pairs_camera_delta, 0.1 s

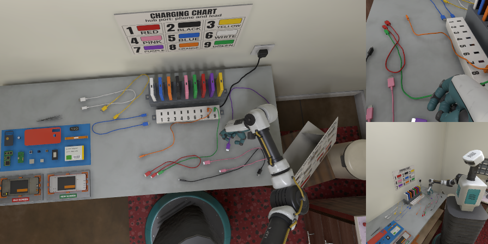R 211 88 1201, 2 71 71, -90 -30 33, 11, tips 17 28 106, 17 66 108, 6 43 74, -10 40 66, -21 39 60. Base. Camera 2091, -1 -17 -99

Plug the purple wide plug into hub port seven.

position x=+0 y=-21 z=+10 rotation rx=+5.4 ry=-13.0 rz=-7.5 grip=-1 thumb thumb_x=+0 thumb_y=+0 thumb_z=+0 index index_x=+0 index_y=+0 index_z=+0 middle middle_x=+0 middle_y=+0 middle_z=+0 ring ring_x=+0 ring_y=+0 ring_z=+0 little little_x=+0 little_y=+1 little_z=-1 | base forward=+0 left=+0 turn_left=+0.0
